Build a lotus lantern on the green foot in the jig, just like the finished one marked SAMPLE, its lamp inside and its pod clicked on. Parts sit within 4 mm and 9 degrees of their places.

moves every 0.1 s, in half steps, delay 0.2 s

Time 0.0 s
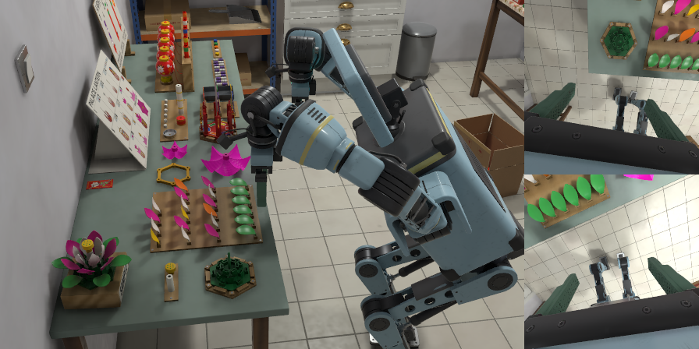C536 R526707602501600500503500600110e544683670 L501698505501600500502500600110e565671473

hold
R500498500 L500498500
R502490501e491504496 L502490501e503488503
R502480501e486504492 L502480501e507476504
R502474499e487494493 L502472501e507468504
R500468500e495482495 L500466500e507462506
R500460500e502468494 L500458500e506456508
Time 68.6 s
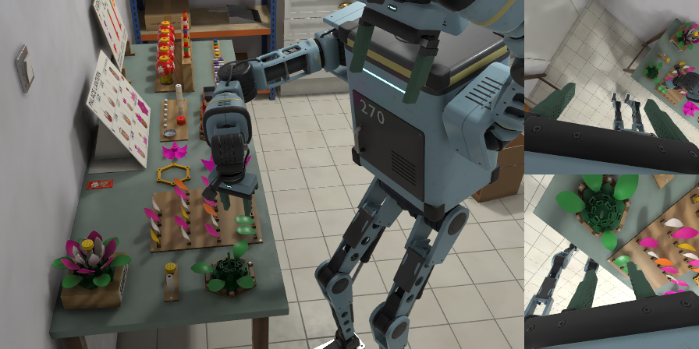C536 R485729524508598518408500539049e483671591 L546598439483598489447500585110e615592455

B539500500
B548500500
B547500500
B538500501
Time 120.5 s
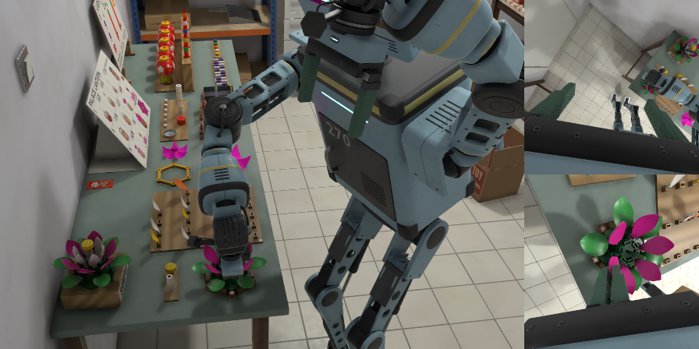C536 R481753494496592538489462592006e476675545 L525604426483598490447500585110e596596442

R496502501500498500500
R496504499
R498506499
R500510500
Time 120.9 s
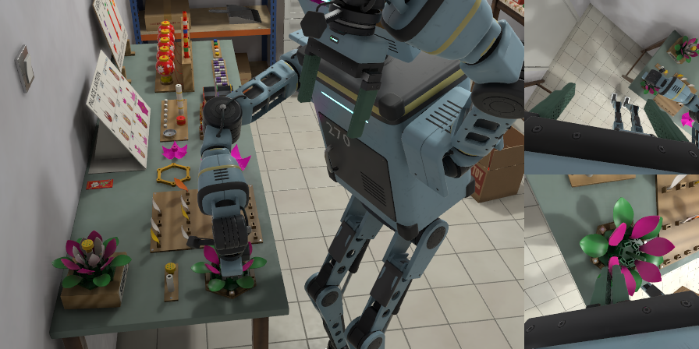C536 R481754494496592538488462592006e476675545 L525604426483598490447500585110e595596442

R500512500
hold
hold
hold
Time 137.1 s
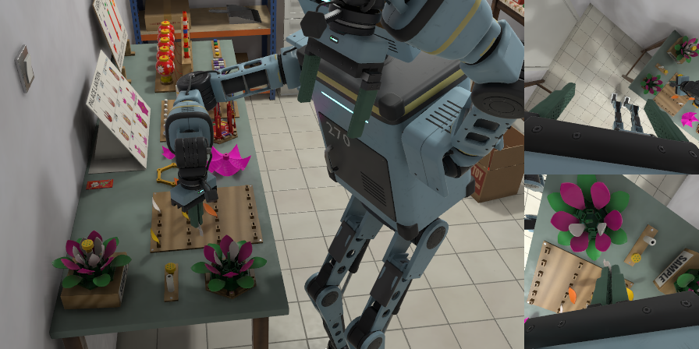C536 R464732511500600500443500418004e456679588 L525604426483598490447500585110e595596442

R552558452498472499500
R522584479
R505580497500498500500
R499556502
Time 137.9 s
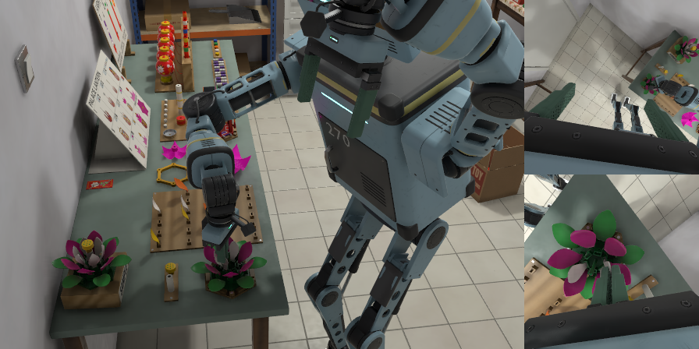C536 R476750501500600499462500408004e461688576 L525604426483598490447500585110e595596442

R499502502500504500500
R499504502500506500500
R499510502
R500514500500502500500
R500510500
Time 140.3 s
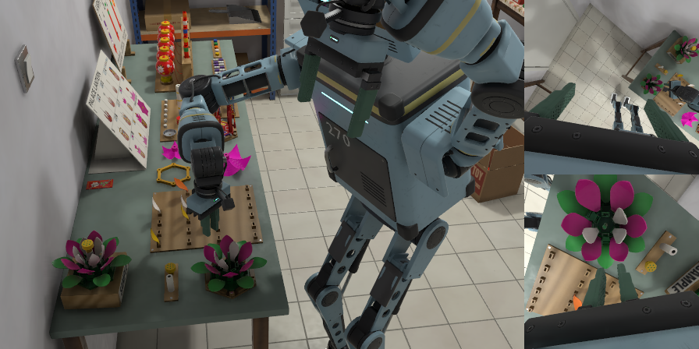C536 R466743522499600500434499425020e456684598 L525604426483598490447500585110e595596442

R449520608502548501500
R449520608500548500500
R449518607500546500500e527482592
R452520603501542498500e528478582
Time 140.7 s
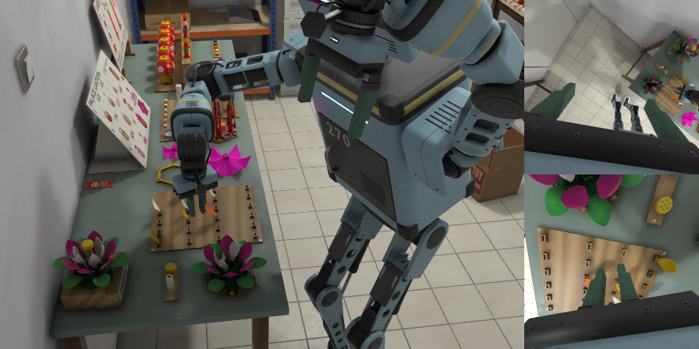C536 R455747545500600501412500452020e458684621 L525604426483598490447500585110e595596442

R456522596501536498500
R463522577502524501500
R474518551502512501500
R487512526
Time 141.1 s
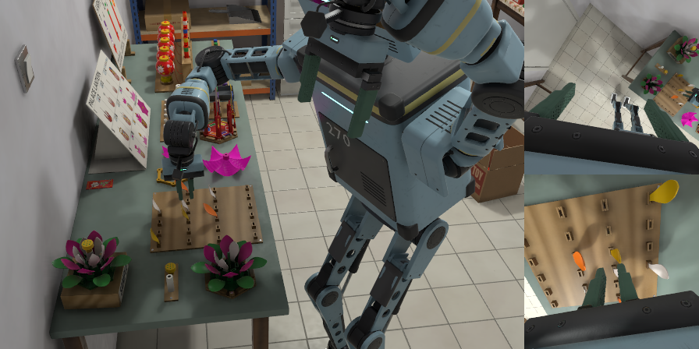C536 R444752567501600501402501482020e464681639 L525604426483598490447500585110e595596442

hold
hold
hold
R500518500499500502500
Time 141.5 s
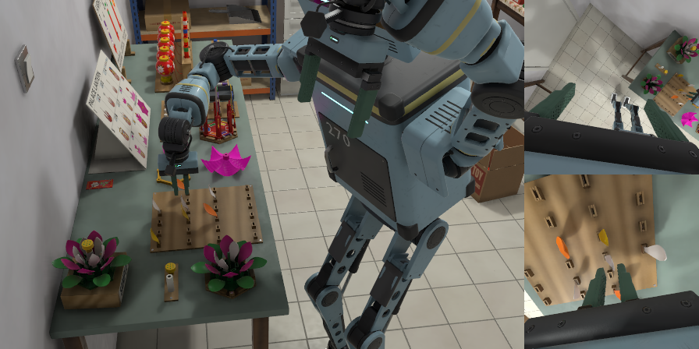C536 R441754574501600501401501487020e466680643 L525604426483598490447500585110e595596442

R500534500
R500536500
R499524498498498499480
R500514500
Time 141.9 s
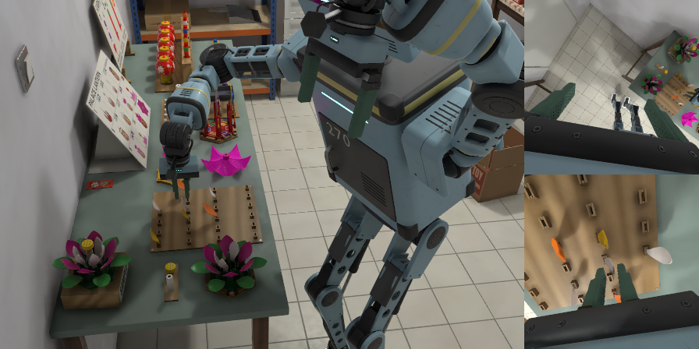C536 R441760574500600501401500487020e467682642 L525604426483598490447500585110e595596442

hold
hold
R500498500
R500486500
R501468496500498500500
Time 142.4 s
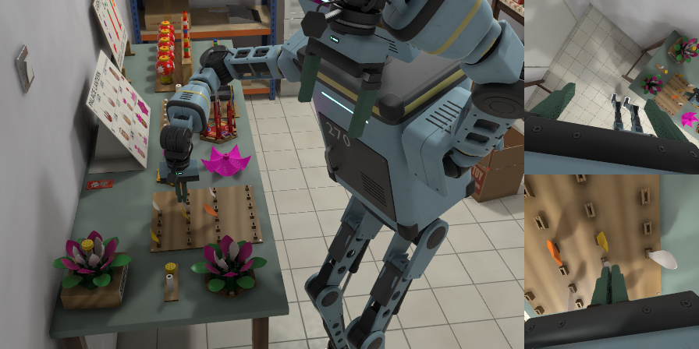C536 R441761574500600500401500486004e467683642 L525604426483598490447500585110e595596442

R511444482500482500500
R523428467500462500500
R534434449500434500500e481482476
R543452439500412500500e477488463
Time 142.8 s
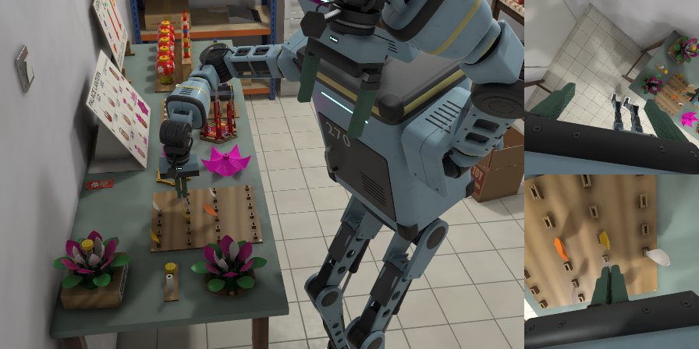C536 R442755573500600500402500481004e466681643 L525604426483598490447500585110e595596442

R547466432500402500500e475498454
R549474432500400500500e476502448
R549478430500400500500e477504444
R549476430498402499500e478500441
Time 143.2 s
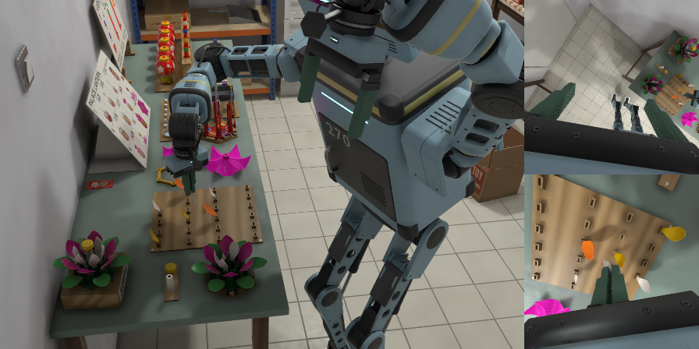C536 R450743560500600500429500429004e462678636 L525604426483598490447500585110e595596442

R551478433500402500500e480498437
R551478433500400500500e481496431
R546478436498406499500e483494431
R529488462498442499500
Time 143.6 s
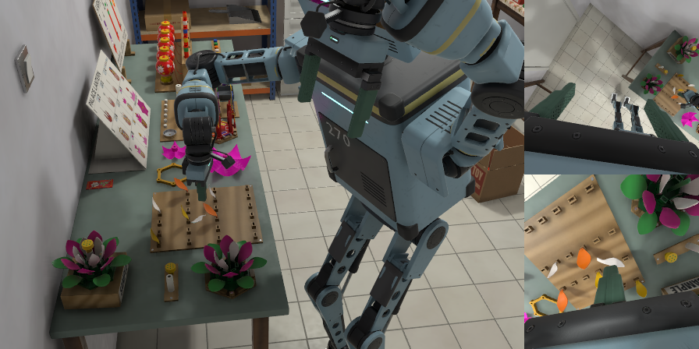C536 R461738546500600499496499400000e457678623 L525604426483598490447500585110e595596442

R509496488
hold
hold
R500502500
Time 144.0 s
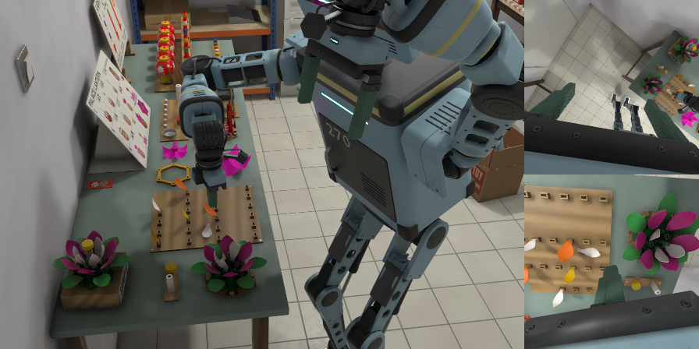C536 R467735537501600499539499408000e455678614 L525604426483598490447500585110e595596442

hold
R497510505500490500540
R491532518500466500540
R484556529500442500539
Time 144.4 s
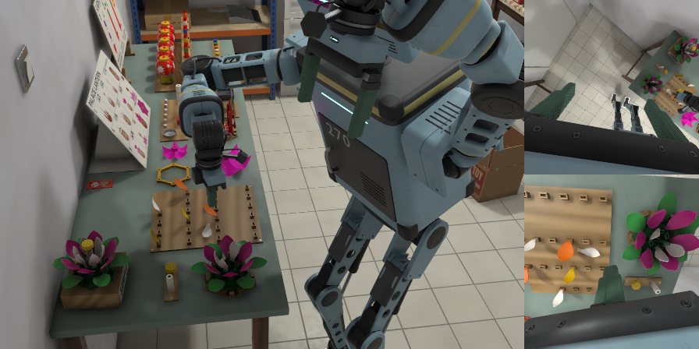C536 R467735537501600499539498408000e455678614 L525604426483598490447500585110e595596442

R481572532502420501500
R483576533501406502500
R483578533499400502500e509512521
R484574529499408502500e506510516
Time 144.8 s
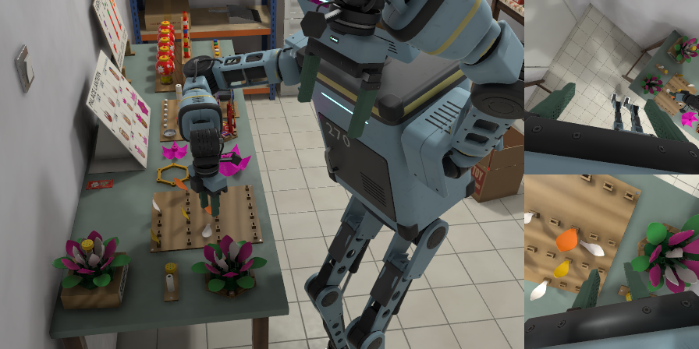C536 R464746542501600499572499430043e457681618 L525604426483598490447500585110e595596442

R488566524499430502500e506512510
R493550517500458500500
R494524507500482500500
R499506502500494500500
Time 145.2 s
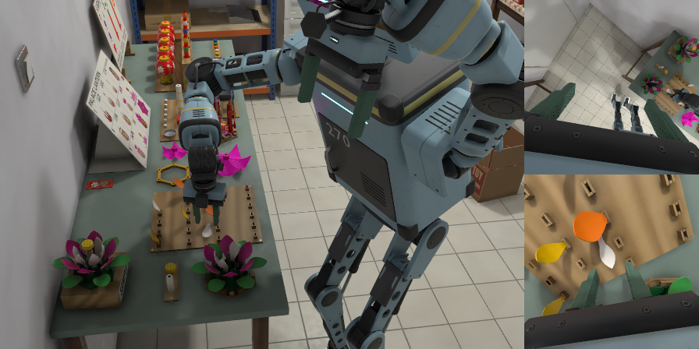C536 R461762548501600500599499487042e458684622 L525604426483598490447500585110e595597442

hold
L500500500
R498504501
R498510501
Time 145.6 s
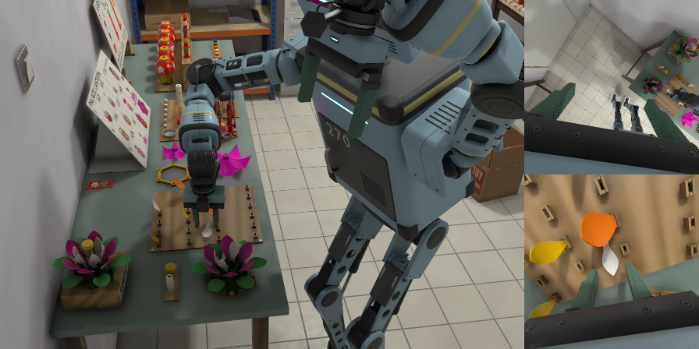C536 R461765549501600500600499496042e458684622 L525604426483598490447500585110e595596442

R499520502
R502528501
R499530502
R499524502
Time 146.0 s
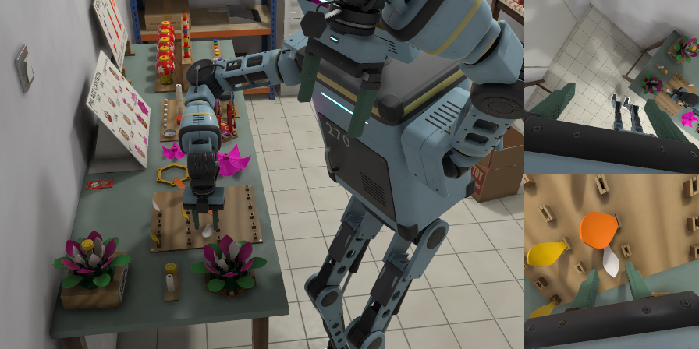C536 R461767549501600500600499496042e459685622 L525604426483598490447500585110e595596442

R500516500
R501508498
R500504500
R500502500
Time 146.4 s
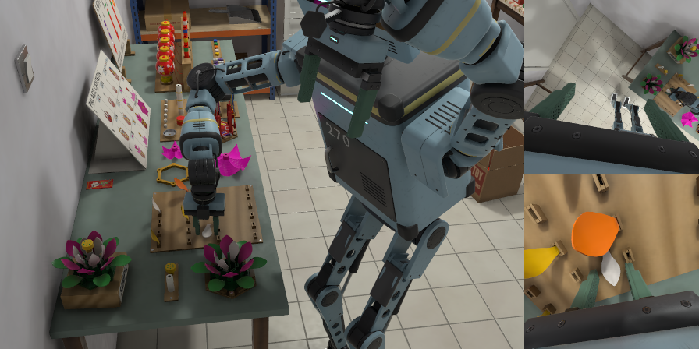C536 R461772550501600500600499496042e459688621 L525604426483598490447500585110e595596442

hold
R500500500500500500496
hold
R500500500500500500496
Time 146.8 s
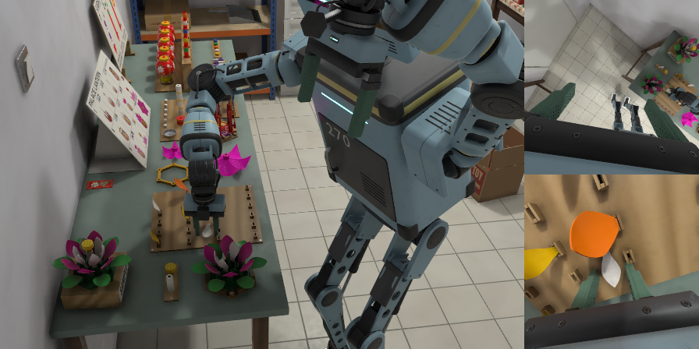C536 R461773550501600500600499496042e459688621 L525604426483598490447500585110e595596442

hold
R500500500500500500496
hold
R500500500500500500496
